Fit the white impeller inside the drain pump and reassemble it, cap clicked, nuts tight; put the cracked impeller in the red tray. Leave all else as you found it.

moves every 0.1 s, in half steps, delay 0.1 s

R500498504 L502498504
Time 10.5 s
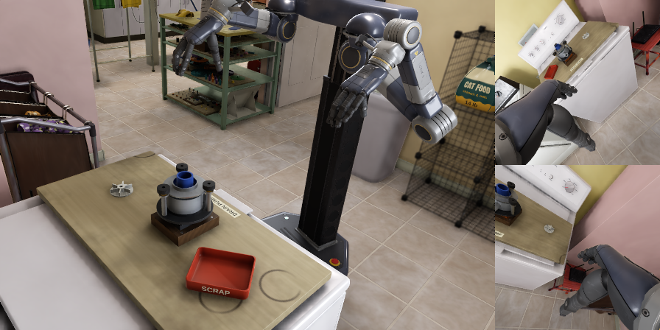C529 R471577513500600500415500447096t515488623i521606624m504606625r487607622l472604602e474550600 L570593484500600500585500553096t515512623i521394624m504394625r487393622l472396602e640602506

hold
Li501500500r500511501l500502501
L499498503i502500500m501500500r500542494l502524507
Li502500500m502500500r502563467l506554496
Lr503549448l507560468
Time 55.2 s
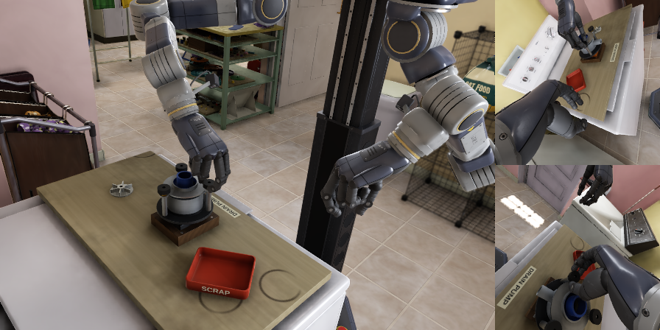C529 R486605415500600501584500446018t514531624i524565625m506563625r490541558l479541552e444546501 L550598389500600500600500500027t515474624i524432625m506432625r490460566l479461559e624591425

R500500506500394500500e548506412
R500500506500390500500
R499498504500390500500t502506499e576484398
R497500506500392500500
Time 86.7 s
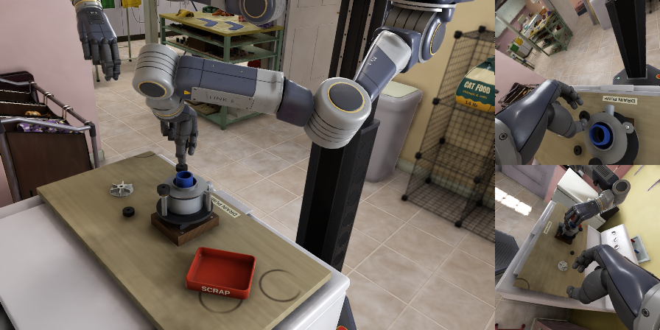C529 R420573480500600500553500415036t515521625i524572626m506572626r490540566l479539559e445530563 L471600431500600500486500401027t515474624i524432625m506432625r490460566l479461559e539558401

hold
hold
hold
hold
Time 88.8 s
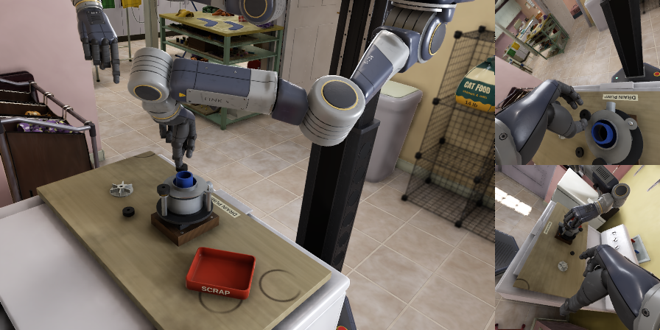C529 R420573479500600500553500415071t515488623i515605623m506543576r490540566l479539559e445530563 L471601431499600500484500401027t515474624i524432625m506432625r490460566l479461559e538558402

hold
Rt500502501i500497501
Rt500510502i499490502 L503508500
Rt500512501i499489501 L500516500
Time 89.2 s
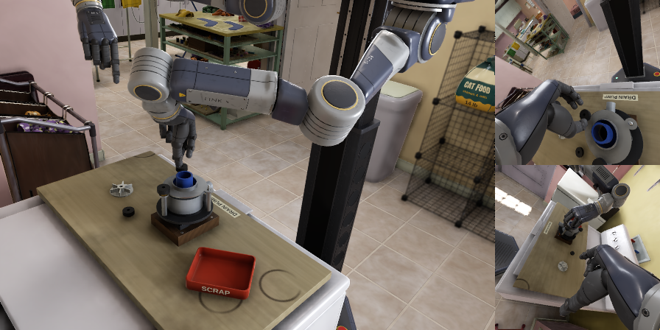C529 R420573479500600500553500415070t515489623i515604624m506544574r490540566l479539559e445530563 L471601431499600500484500401027t515474624i524432625m506432625r490460566l479461559e538559402

Rt500513500i500487497 L500520500
Rt500508500i500489492 L503520500
Ri501486483 L503512500
Rt500501497i501489486
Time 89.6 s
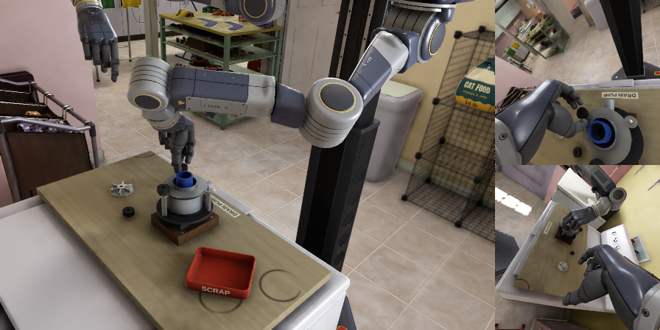C529 R420573479500600500553500415046t515504626i515587622m506544574r490540566l479539559e445530563 L470605430500600500484500401027t515474624i524432625m506432625r490460566l479461559e538560403

Rt501506492i502490492 L504498501
Rt501511483i501491498
Rt501510485i501495500
Rt500509490i500497500
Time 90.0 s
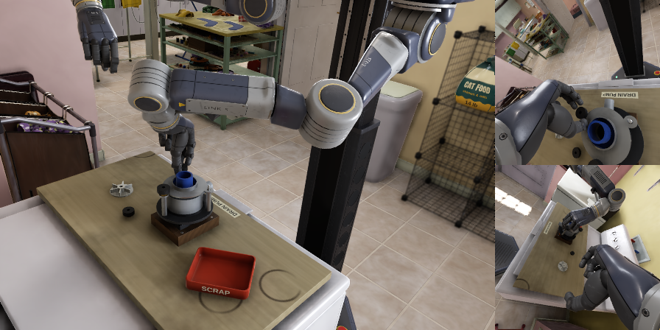C529 R420573479500600500553500415028t516514613i517571608m506544574r490540566l479539559e445530563 L470605431499600500484500401027t515474624i524432625m506432625r490460566l479461559e538560403

Rt500509497
Rt499501499i500497499
Rt500500499i501495498m500500498r500500498l500501498
Rt501502500i500499500m500499500r499500500l501500500
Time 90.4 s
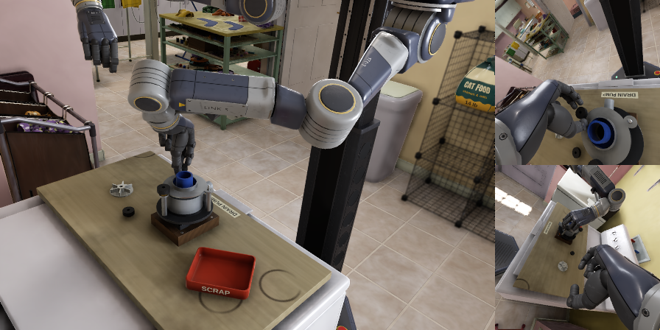C529 R420573479500600500553500415020t516521607i517568607m506544574r490540566l479539559e445530563 L470605431499600500484500401027t515474624i524432625m506432625r490460566l479461559e538560403

Ri500502501m500500501l500500501
Rt501503500i500502501m500500501r500500501l500500501
Ri500501500 Lt500495500i500507500m500505500
Rt500502500 L504500499500498500500i500510500
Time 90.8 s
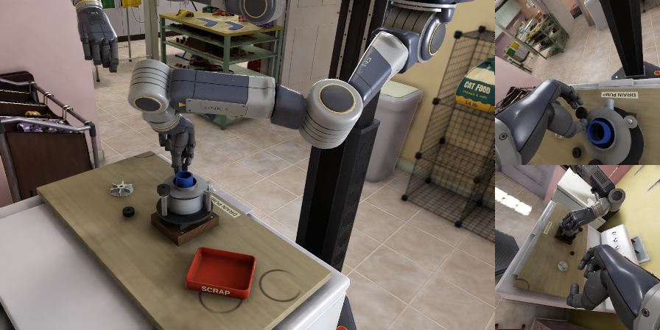C529 R420573479500600500553500415017t517524607i517568608m506543574r490540566l478539560e445530563 L470605431499600500484500401027t515474624i524432625m506432625r490460566l479461559e538560403

L504500499500496500500i500505500m500505500
Rt500501500 L503498500500496500500t500502500i500500499m500505500
L503500500500496500500t500499500i500502499m500503500e500494497
L503500500500494500500t501487497i499509498m500505498r500500499l500500499
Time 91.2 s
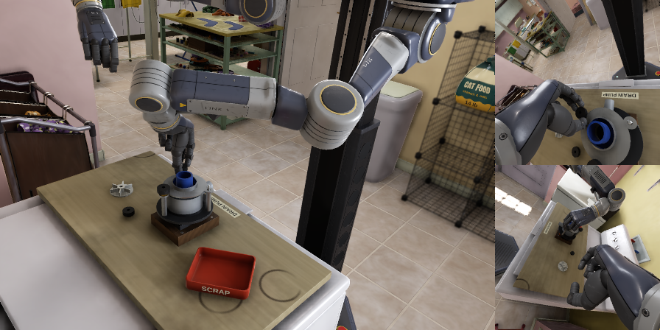C529 R420573479500600500553500415016t517525607i517568608m506543574r490540566l478539560e445530563 L470605431500600500486500401021t515473625i524437625m506438626r490460566l479461559e539560402

L504498499500484500500t503473491i498514496m500509495r500500497l500500497
L504498499500456500500t503471489i497515495m499511494
L503498500500434500500i497516494m499512494r500500497l501500497
L504498501500426500500r500500497e564534476
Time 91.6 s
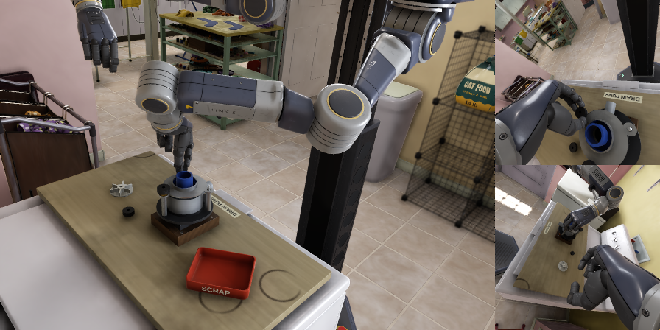C529 R420573479500600500553500415016t517525607i517568608m506543574r490540566l478539560e445530563 L470605430500600500510500401016t514469624i524439626m506439625r490460563l479460557e546565399

L504498501500438500500r500500497l501499498
L504498501501466501500t505471488i496516494m500513494r500500497l500500498
Lr500500497l500500498
Lt507471488l500500498
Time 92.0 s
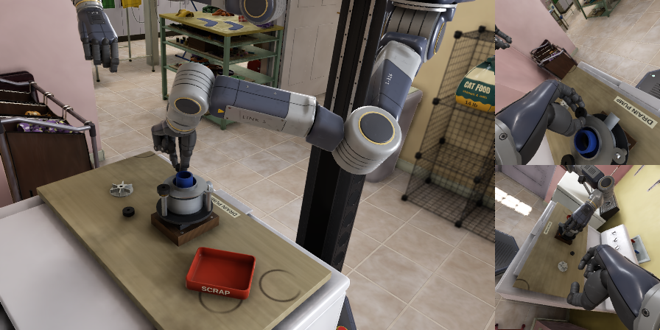C529 R420573479500600500553500415016t517525607i517568608m506543574r490540566l478539560e445530563 L470605430500600501545501411016t513469624i524439625m506439625r490460560l479460554e554569396

Lr500499498l500499498
L503498500500486500500t506476491i498514495m500511495
L503498500499450499500t505481494i498511497m500508497l500499499
L504498501497418500500t504484495i498510497m500507497r499499499l500499499e549524490
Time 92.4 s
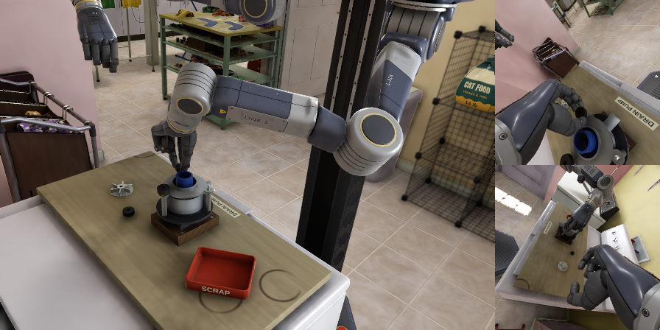C529 R420573479500600500553500415016t517525607i517568608m506543574r490540566l478539560e445530563 L470605430500600500554500416016t515470624i525439626m506439625r490460557l479459552e557571396

L504498501499408501500t503485496i497509497m499506498
L504498501501406501500r500499499
L504498501500406500500t503485496r500498499
L503498500500406500500t503486496i499509497
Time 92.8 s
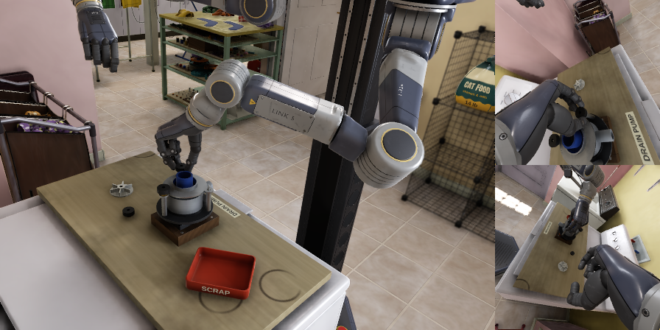C529 R420573479500600500553500415016t517525607i517568608m506543574r490540566l478539560e445530563 L470605430500600500595500470017t515470624i524438626m506438625r490459556l478458551e565576396

L501498501500406500500t503487497m500505498
L501498501500406500500t503488497i499508498e455512531
L503498500499406499500
L503498500499406499500m500504498
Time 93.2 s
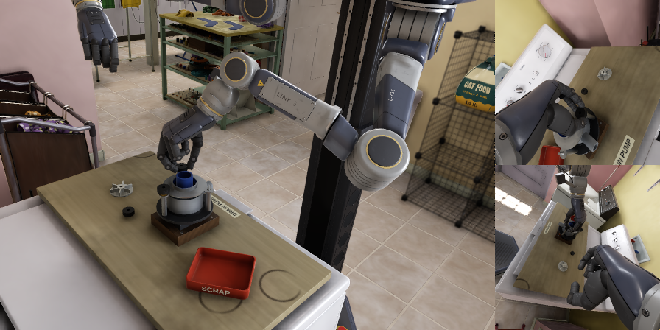C529 R420573479500600500553500415016t517525607i517568608m506543574r490540566l478539560e445530563 L470605430500600500592500539017t514471625i524439626m506439625r490457556l478458551e557580403

L501498501499404499500e425496547
L503498500499420499500t503488497
L504498501499456499500
Lt504489497
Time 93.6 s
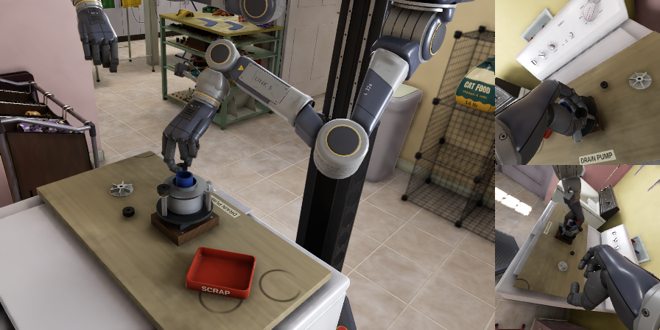C529 R420573479500600500553500415016t517525607i517568608m506543574r490540566l478539560e445530563 L470605430500600500552500585017t514471625i524439626m506438625r490457556l478458551e545580411

hold
hold
L503498500500502500500t502493498i499504498m500502499
L501498501500512500500t500499500i500501500m500501500
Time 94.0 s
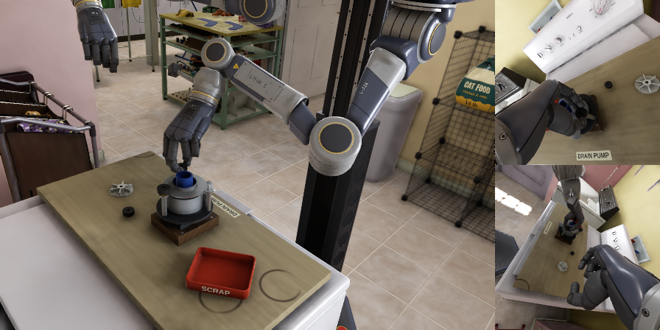C529 R420573479500600500553500415016t517525607i517568608m506543574r490540566l478539560e445530563 L470605430500600500550500586017t515471625i524439626m506438625r490457556l478458551e545580411

L503496500500550500500t500501500i500499500m500499500e534498469
L503496500500588500500t500502500i500498500m500497500
L504496501500606500500t500503500i500496500m500496500
L506494500500608500500t500504500i500493500m500495500r500501501l500501501e568488452
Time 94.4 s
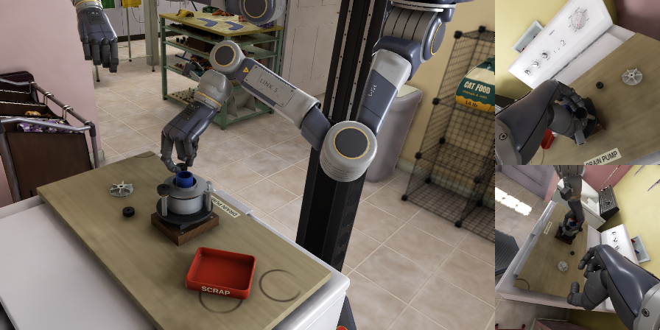C529 R420573479500600500553500415016t517525607i517568608m506543574r490540566l478539560e445530563 L470605431500600500584500554022t515473625i524437626m506436625r490457556l478458551e557580403

L504494499500604500500t500502500r500501502
L503496500501600501500i499498500r500502506l501502505
L503496500503598500500t500499500m501499500r500501504l501501504
L501496499501596499500i500501499
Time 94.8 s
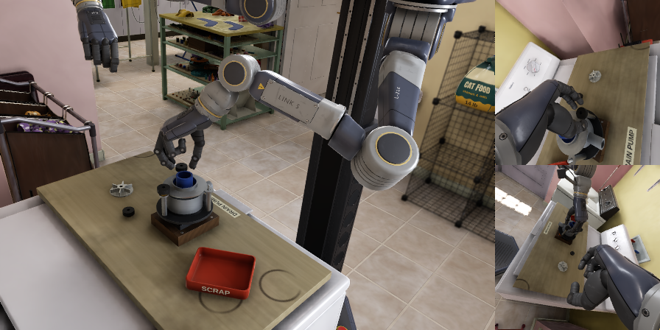C529 R420573479500600500553500415016t517525607i517568608m506543574r490540566l478539560e445530563 L470604431500600499598500479030t515476625i524431626m506432625r490459560l479460554e564575395

L501498499501596501500r500500502l501501503
L503500500501600501500
L503500500500604500500r500500502
L503500500500608500500r500500502l500500502e415450520
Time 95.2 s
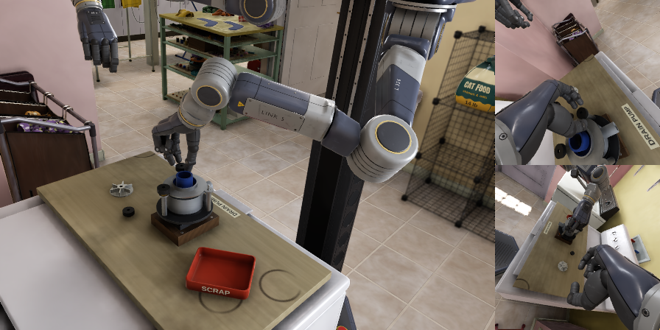C529 R420573479500600500553500415016t517525607i517568608m506543574r490540566l478539560e445530563 L470604430500600499557499418029t515475625i524432625m506431625r490459563l479461557e554568395

L503502500501610501500r500500502
L503502500501610501500r500500502
L503502503500608500500
L504502501500608500500
